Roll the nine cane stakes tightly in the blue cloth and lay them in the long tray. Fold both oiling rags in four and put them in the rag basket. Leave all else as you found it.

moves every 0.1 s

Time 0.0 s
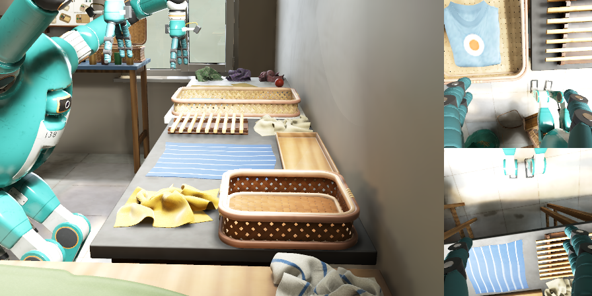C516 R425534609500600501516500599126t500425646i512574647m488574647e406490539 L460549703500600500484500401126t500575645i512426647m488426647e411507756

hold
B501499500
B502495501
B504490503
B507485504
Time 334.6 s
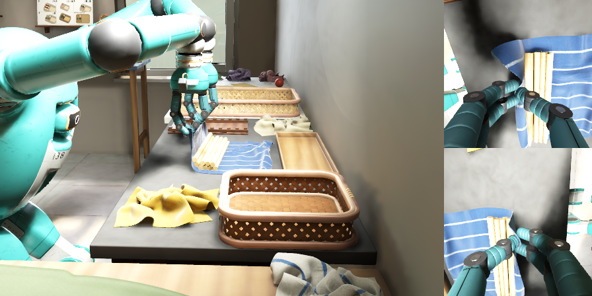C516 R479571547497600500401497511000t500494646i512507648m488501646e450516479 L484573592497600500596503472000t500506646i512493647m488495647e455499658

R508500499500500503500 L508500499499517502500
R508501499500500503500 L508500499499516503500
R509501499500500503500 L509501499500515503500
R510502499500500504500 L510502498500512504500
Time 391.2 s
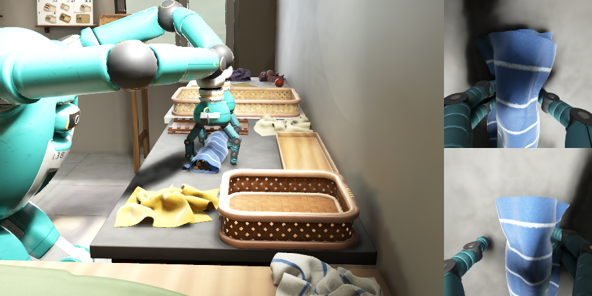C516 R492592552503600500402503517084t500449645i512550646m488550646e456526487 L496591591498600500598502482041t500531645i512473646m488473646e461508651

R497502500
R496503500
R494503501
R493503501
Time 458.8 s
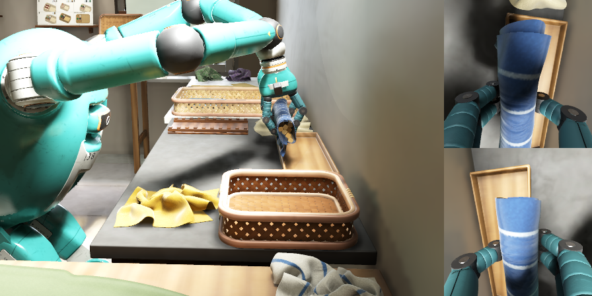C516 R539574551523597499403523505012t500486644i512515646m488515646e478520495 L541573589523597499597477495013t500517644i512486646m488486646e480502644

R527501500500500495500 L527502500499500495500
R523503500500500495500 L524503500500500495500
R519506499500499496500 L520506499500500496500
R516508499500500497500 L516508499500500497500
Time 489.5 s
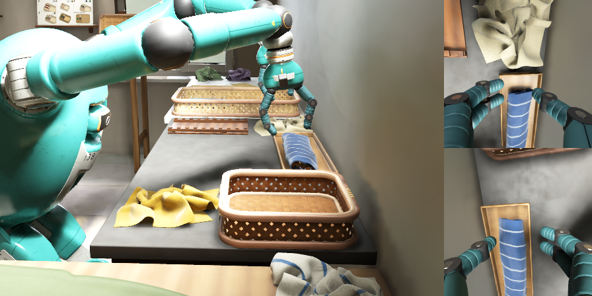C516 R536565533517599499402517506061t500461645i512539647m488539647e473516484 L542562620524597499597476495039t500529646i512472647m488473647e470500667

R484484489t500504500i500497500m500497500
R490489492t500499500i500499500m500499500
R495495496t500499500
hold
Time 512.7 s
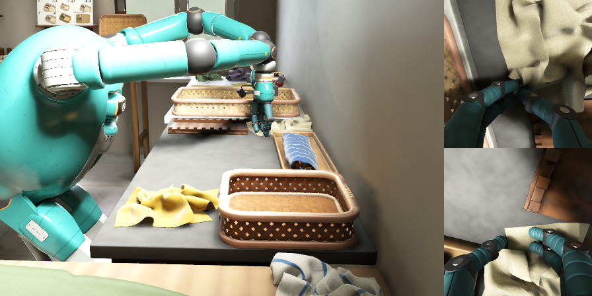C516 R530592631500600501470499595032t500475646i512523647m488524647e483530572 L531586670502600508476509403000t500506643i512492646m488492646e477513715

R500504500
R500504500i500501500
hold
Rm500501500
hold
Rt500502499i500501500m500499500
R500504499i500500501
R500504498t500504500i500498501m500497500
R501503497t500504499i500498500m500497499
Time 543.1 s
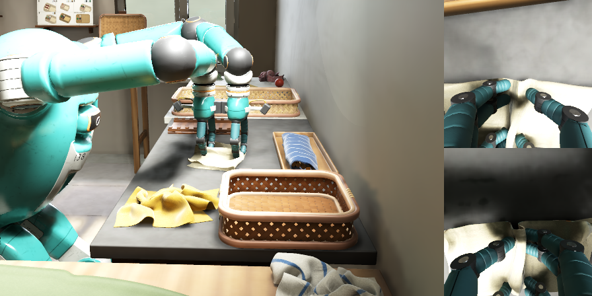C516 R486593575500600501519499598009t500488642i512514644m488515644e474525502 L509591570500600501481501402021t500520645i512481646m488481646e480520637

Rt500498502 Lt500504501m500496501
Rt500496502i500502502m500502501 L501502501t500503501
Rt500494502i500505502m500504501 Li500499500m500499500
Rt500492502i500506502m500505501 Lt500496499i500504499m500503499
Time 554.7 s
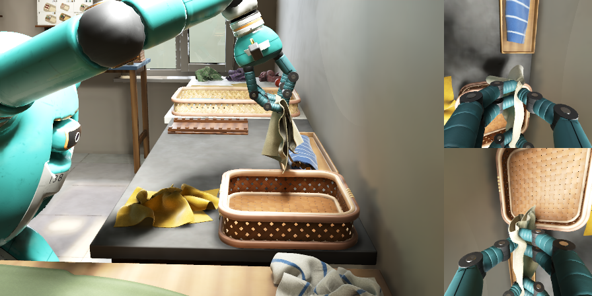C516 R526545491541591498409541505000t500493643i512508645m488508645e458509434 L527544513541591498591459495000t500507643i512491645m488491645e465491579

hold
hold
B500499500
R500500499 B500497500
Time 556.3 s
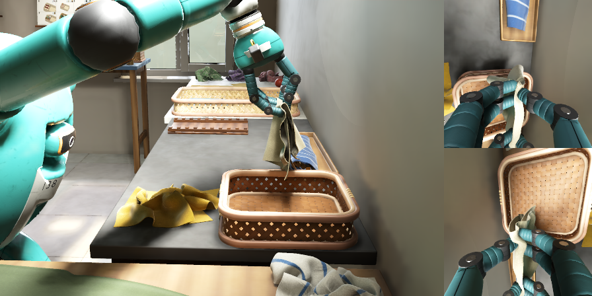C516 R525545481541591498409541504000t500493643i512508645m488508645e457508424 L526544504541591498591459495000t500507643i512491645m488491645e465491569

B500489500
B500489500
B500489501
B500490500
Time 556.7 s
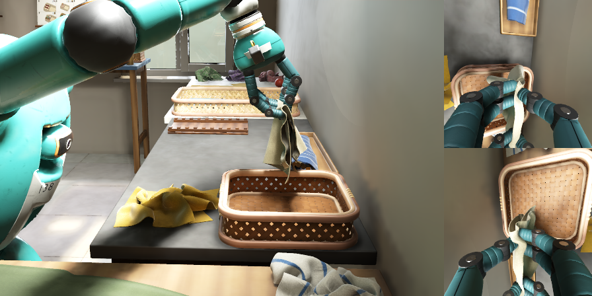C516 R525545477541591498409541504000t500493643i512508645m488508645e457508419 L526544499541591498591459495000t500507643i512491645m488491645e464491564

B500490500
B500490500
B500490500
B500490500
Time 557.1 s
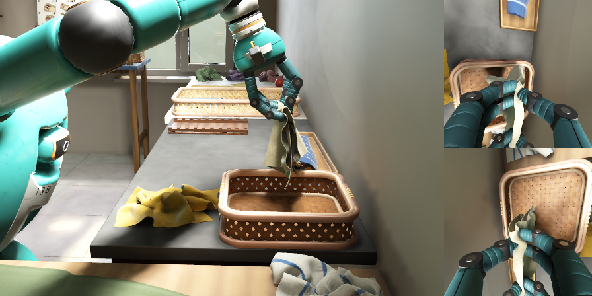C516 R525545473541591498409541504000t500493643i512508645m488508645e457508415 L526544495541591498591459495000t500507643i512491645m488491645e464491559

B500491500
B500491500
B500492500
B500493500
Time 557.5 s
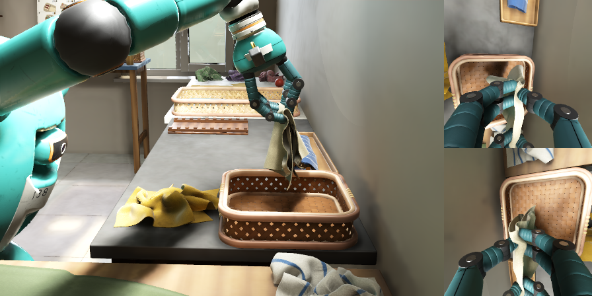C516 R524545468541591498409541504000t500493643i512508645m488508645e457508411 L526544491541591498591459495000t500507643i512491645m488491645e464491556

B500493500
B500494500
B500495500
B500496500
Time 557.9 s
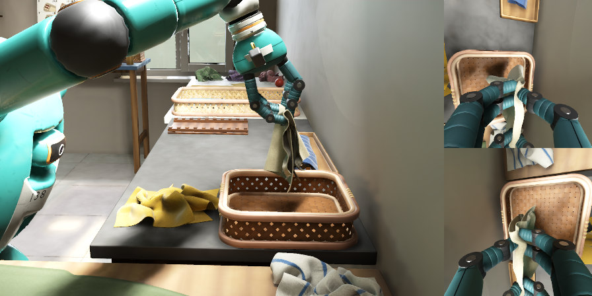C516 R524545465541591498409541504000t500493643i512508645m488508645e457508408 L526544488541591498591459495000t500507643i512491645m488491645e464491553

B500496500
hold
B500498500
hold
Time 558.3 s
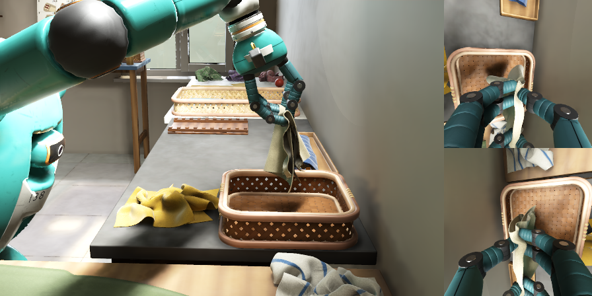C516 R524545464541591498409541504000t500493643i512508645m488508645e457508407 L526544487541591498591459495000t500507643i512491645m488491645e464491552

hold
hold
R500500500500500500500 L500500500500500500500
hold
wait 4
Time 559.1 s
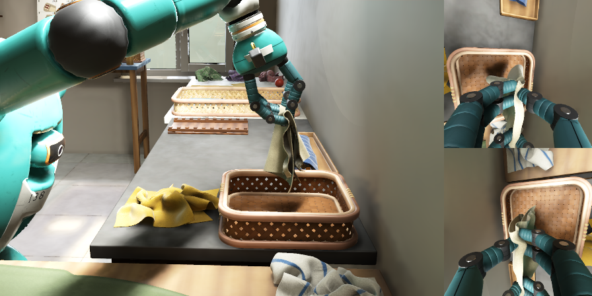C516 R524545464541591498409541504000t500494643i512508645m488508645e457508407 L526544486541591498591459495000t500507643i512491645m488491645e464491551

hold
hold
hold
hold
L500500500
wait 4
R506501499500500499500 L506501499500500499500
R513502497500500497500 L513502498500500497500
R522503494500500495500 L522503496500500495500
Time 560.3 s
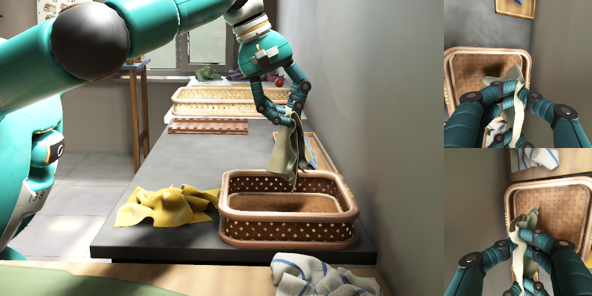C516 R528546463544590498410544504000t500494643i512508645m488508645e457509407 L530545486543590498590456495000t500507643i512491645m488491645e464492550

R529504492500501494500 L529504494500500493500
R532506492500501493500 L532507494499500493500
R531508493499500493500 L531508495499501493500
R529511494499500493500 L529511496500500493500
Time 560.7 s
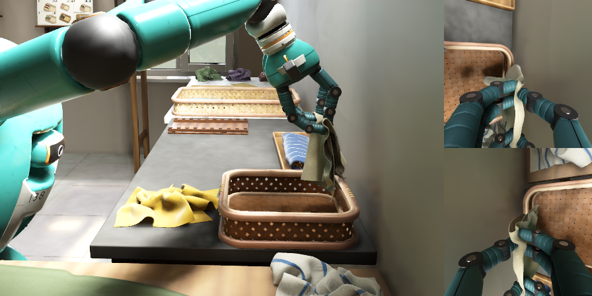C516 R542549460552585497415552504000t500493643i512508645m488508645e460513409 L543547483552585497585448495000t500507643i512491645m488491645e466498544

R526514494500500493500 L525514496500500494500
R519517495500500495500 L519517497500500495500
R513519496e502508500 L513519499
R506519498e501505499 L506519501
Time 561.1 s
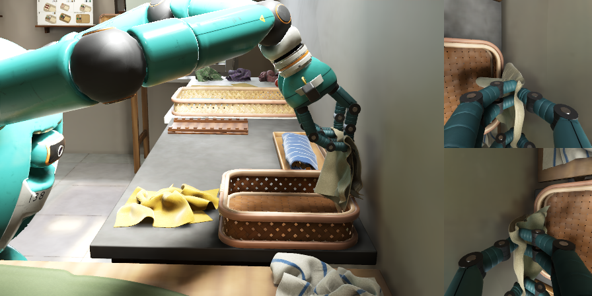C516 R549556459557582497418557504000t500493643i512507645m488508645e461517410 L550555481557582497582443495000t500507643i512491645m488491645e468505539

R500518499 L500519501
R493515499 L494515501
R489513499 L490512501500500501500
R490508499500501501500 L490508502
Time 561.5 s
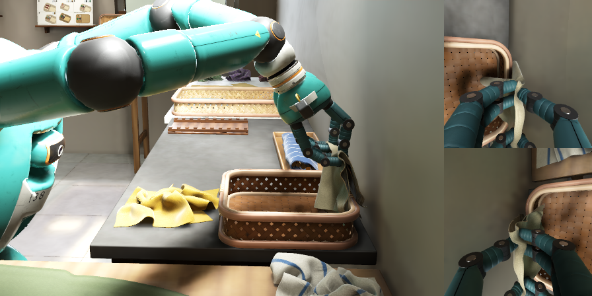C516 R546562459557582497418557504000t500493643i512507645m488508645e461519408 L548561481556583497583444495000t500507643i512491645m488491645e469506541

R493506499 L493505502
R496503499 L497502502
hold
L500500501
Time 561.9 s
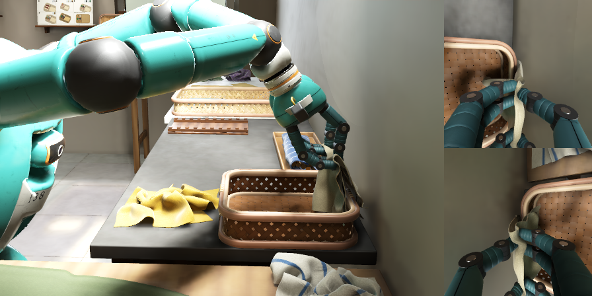C516 R545563459556583497417556505000t500493643i512507645m488508645e460519407 L546562481556583497583444495000t500507643i512491645m488491645e469505543

hold
hold
hold
hold
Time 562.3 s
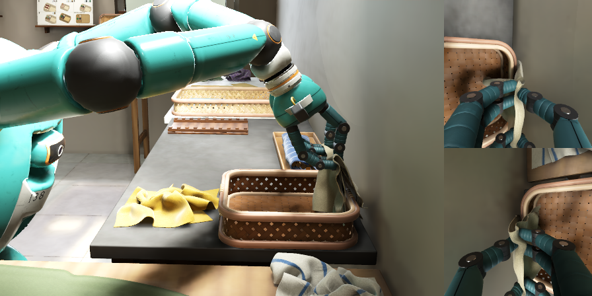C516 R545563459556583497417556505000t500493643i512507645m488508645e460519407 L546562481556583497583444495000t500507643i512491645m488491645e469505542

R498500498 L498500500
R495501497500500501500 L495501499500500501500
R491502495 L492502498
R488503494500500501500 L489503496500500502500
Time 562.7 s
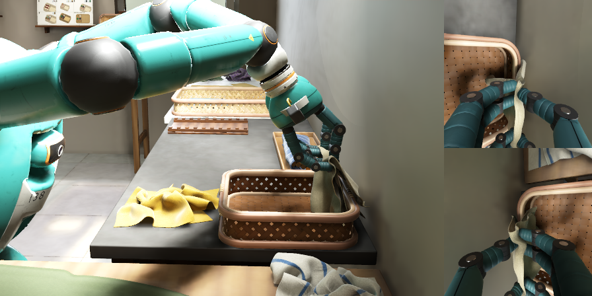C516 R543564458555583497417555505000t500493643i512507645m488508645e460519406 L544563481555583497583445495000t500507643i512491645m488491645e469504543

R486503493500500502500 L486503495500500502500
R485504493500500504500 L484504495500500503500
R483506494500500504500 L483505496501500504500
R482507494500500504500 L482507497501500504500
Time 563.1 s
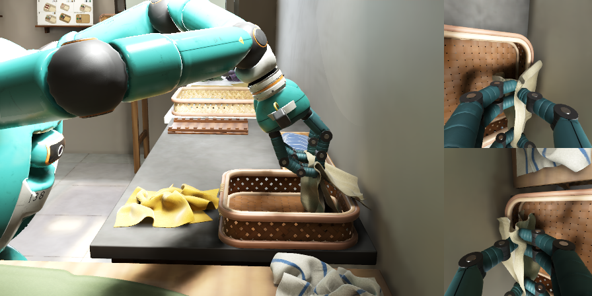C516 R535566456551586497414551504000t500493643i512507645m488508645e457520401 L537565478551586497586449495000t500507643i512491645m488491645e469503542

R482508495501500505500 L482508497500500504500
R483509496501501505500 L484508498500499505500
R484510497500501505500 L484509499500499505500
R484510498500500505500 L484511500500500505500e499497501
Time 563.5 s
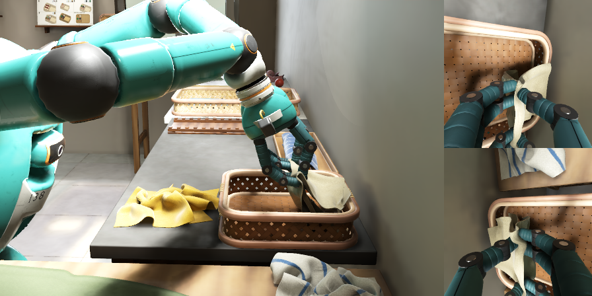C516 R528570455545589498411545505000t500493643i512507645m488508645e455520398 L529569477546589497589454495000t500507643i512491645m488491645e469503543

R485511499500500505500 L485511501500500505500
R486512499500500505500 L486512501501500505500
R488513499500500505500 L488513501501500505500
R489513499500500505500e499499499 L489513501500500505500
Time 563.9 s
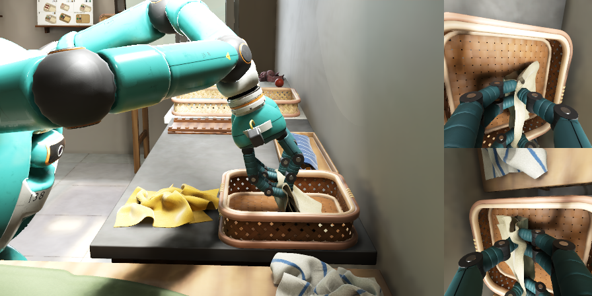C516 R523575455539592498408539505000t500493643i512508645m488508645e454522397 L524574477539592498592461495000t500507643i512491645m488491645e469503543

R491511499500500504500e499499499 L491510501500500504500
R494506499500500503500 L494507502500500503500
R496504499
L499501501
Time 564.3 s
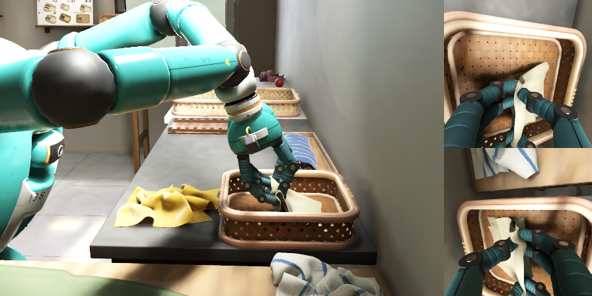C516 R520578455536593498407536505000t500493643i512508645m488508645e454522396 L522577477536593498593464494000t500507643i512491645m488491645e469504544

hold
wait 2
R498502500500500502500 L498503502500500502500
R496505501500500503500 L496505503500500503500
R493508502500500504500i500490496 L494508504500500505500
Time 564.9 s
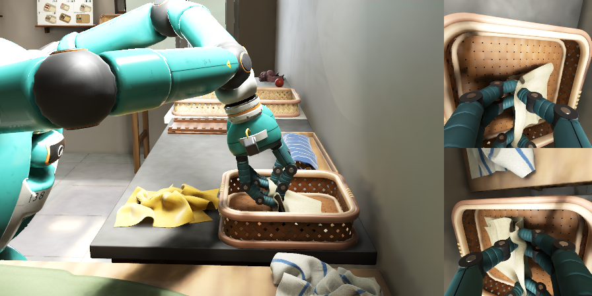C516 R519579455533594499406533505000t500493643i512508645m488508645e454522397 L520578478533594498594466494000t500507643i512491645m488491645e470505544

R491510503500501506500 L492510505501500506500
R492512503500501506500 L493512505501499505500
R495513502500500504500t500511495 L495513504500499504500
R496514501500500503500 L496514504500500504500
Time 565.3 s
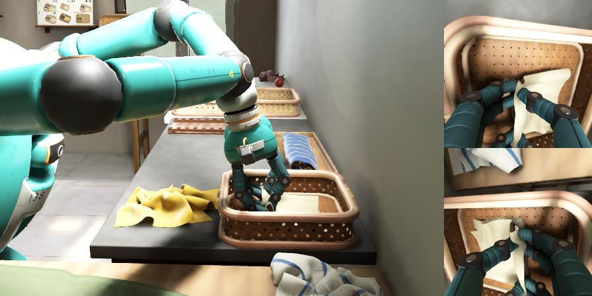C516 R516584457527596499404527505000t500493643i512507645m488508645e456524398 L518584479527596498596473495000t500507643i512491645m488491645e471507545

R498513501500500503500 L498513503
R499510501 L499510503500500502500
R499507501500500501500t500512494m500490496 L499507503
R499504500 L499504502
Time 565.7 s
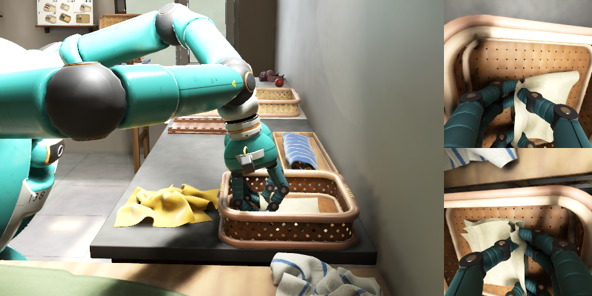C516 R516588458525597499403525505000t500494643i512508645m488508645e457526399 L517587480524597498597476494000t500507643i512491645m488491645e472510545

hold
hold
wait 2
R500501499500500501500 L501501501501500501500
R500501499500500502500t500510495i500491496m500491496 L501501501501500502500t500489495m500510496
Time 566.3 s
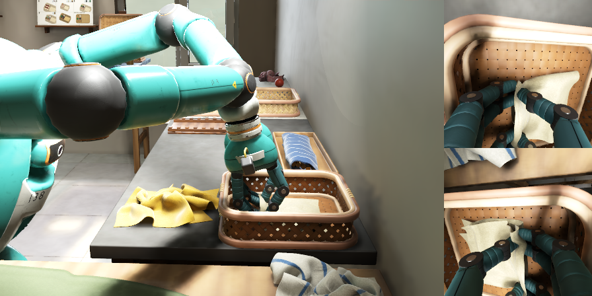C516 R516588457524597499403524505000t500494643i512508645m488508645e457526399 L517587480524597499597476494000t500507643i512491645m488491645e472510545

R501500499500500503500t500506497i500494498m500494498 L501501501500500503500t500493497i500507498m500507498
R501499499500500503500t500497500i500502500m500501500 L502501501500500503500t500502500i500499500m500499500
R501500499500500504500t500491502i500506501m500506501 L502501501500500503500t500508502i500495501m500495501
R501500499500500504500t500491502i500507501m500507501 L501501501500500504500t500509502i500493501m500493501
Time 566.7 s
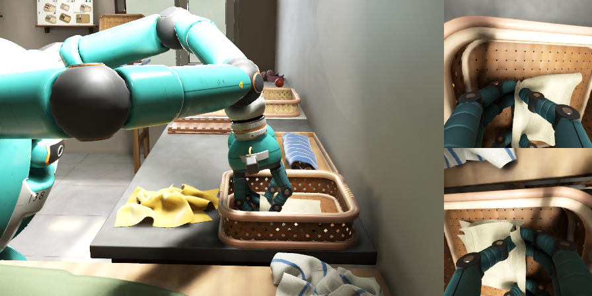C516 R516588457519598499402519505005t500489644i512511646m488511646e458526400 L517588480519598499598481494006t500512644i512489646m488489646e472512545

R501500500501500504500t500489502i500509501m500509501 L501500500500500504500t500511502i500492501m500492501
R501499501501500503500t500494501m500506501 L501499500500500504500t500506501
R501499500500500503500t500495500i500506500m500505500 L502499500500500503500t500505500i500495500m500495500
R502499500500500504500t500496500i500504500m500504500 L502500500500500503500t500503500i500496500m500496500
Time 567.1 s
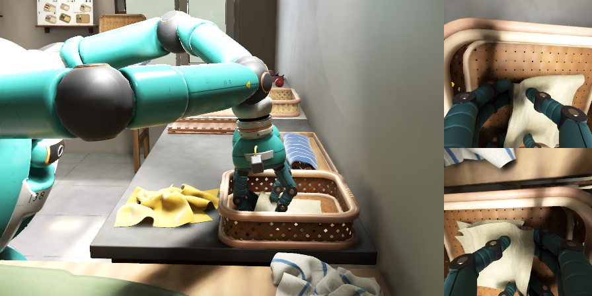C516 R517588457514599500401514505020t500481645i512518646m488518647e459527401 L518587480514599499599486494020t500520646i512482647m488482646e473514544

R502499500500500504500t500496500i500504500m500504500 L501499499500500504500t500503500i500496500m500496500
R501497501500500503500 L501497500500500504500
R500493500500500503500 L501493500501500503500
R500489500500500503500 L500489500501500502500t500501500
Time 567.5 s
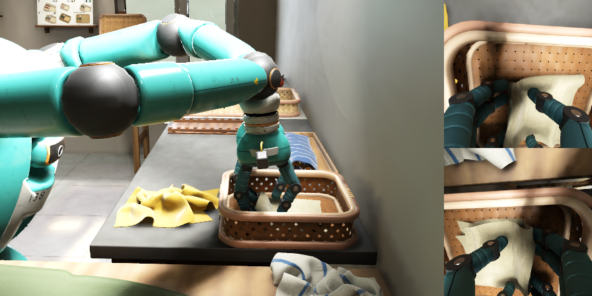C516 R517586457508600500400508506027t500477645i512522647m488522647e460527404 L518585480508600500599492494027t500522646i512479647m488478647e473516542

R500485500 L500485500500500501500
R499481500500500501500 L500481502500500501500
R498478500e498488501 L499478502
R497477500t500499500i500501500m500501500e497487500 L497476503t500501500i500499500m500499500
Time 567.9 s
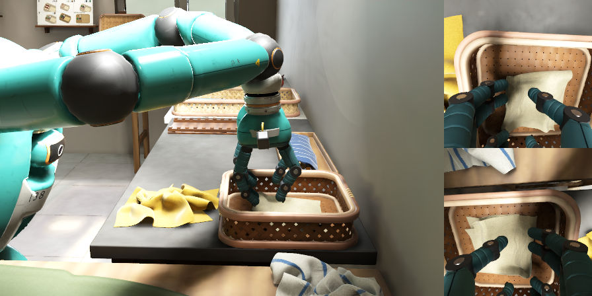C516 R517577457507600500400507505028t500477645i512522647m488522647e460523404 L518576481507600500600493494027t500523646i512478647m488478647e472512542

R495476500e497487500 L495476504
R494476500 L494477506
R495480501 L495480505i500499500
R495486501 L496486504
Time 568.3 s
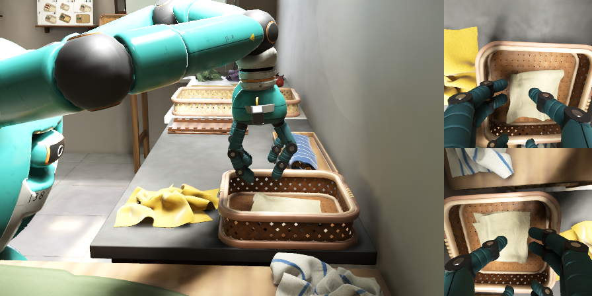C516 R514568457507600500400507505029t500476645i512523647m488523647e458518404 L516567483507600500600493494029t500524646i512477647m488477647e471506545

R497493500 L498493501
hold
hold
hold
R493500502 L499500503500499501500
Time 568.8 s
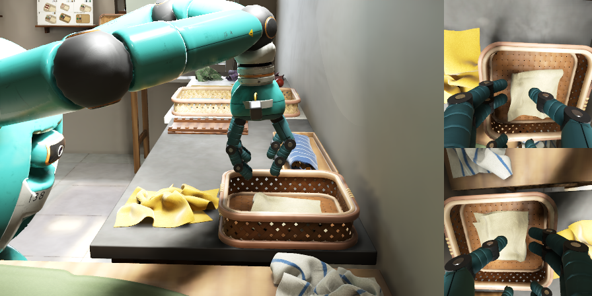C516 R514567457507600500400507505029t500476645i512523647m488523647e458517404 L515566483507600500600493494029t500524646i512477647m488477647e470505545

R484499504 L498499506500498501500
R473497506500500501500 L496497511500497501500
R463495509500500502500 L494496515500496501500
R456495511500500502500e490492489 L493497517500496502500
